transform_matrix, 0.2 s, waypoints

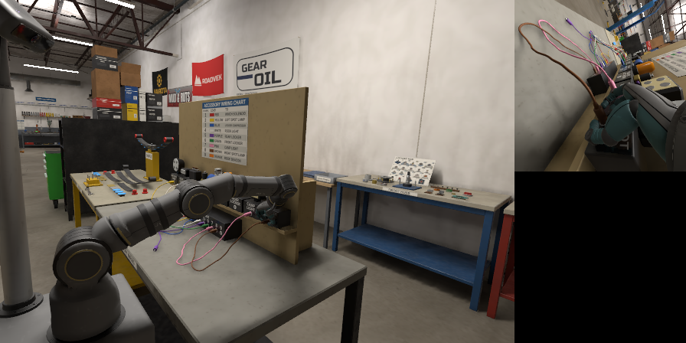R 650 69 1036, 31 11 -95, -8 99 9, 15, tips 15 21 91, 14 59 91, 6 37 60. Base. Camera -11 -659 1383, 63 76 -15, 77 -64 4
matrix: -0.949 -0.076 0.306 0.650 -0.043 0.993 0.114 0.069 -0.312 0.095 -0.945 1.036; gripper: 0.015; thumb: 0.015 0.021 0.091; index: 0.014 0.059 0.091; middle: 0.006 0.037 0.060
base: 0.000 0.000 0.000

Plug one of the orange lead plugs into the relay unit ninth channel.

matrix: -0.948 -0.064 0.312 0.639 -0.031 0.993 0.110 0.067 -0.317 0.095 -0.944 1.052; gripper: 0.014; thumb: 0.016 0.020 0.091; index: 0.014 0.059 0.092; middle: 0.006 0.037 0.062
base: 0.000 -0.001 0.000
